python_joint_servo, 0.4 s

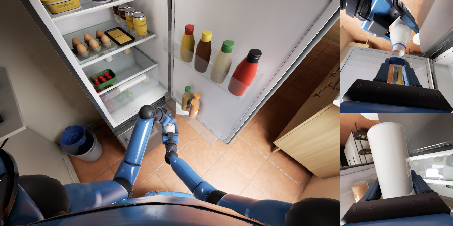R joints -41 6 61 -104 -34 115, 561 41 -15, 97 12 -21, -12 99 1, 72. L joints -13 6 106 21 -79 -32, 550 30 105, 43 -45 -78, 73 69 0, 36. Torso joints 644. Camera 103 5 801, 57 4 -82, 7 -100 0
right.servo_j([-0.716, 0.101, 1.059, -1.808, -0.598, 2.001])
right.gripper.move(0.072)
left.servo_j([-0.224, 0.108, 1.852, 0.359, -1.387, -0.551])
left.gripper.move(0.036)
torso.move(0.644)

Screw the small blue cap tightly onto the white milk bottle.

right.servo_j([-0.717, 0.099, 1.063, -1.807, -0.598, 1.999])
right.gripper.move(0.062)
left.servo_j([-0.224, 0.104, 1.836, 0.361, -1.368, -0.559])
left.gripper.move(0.001)
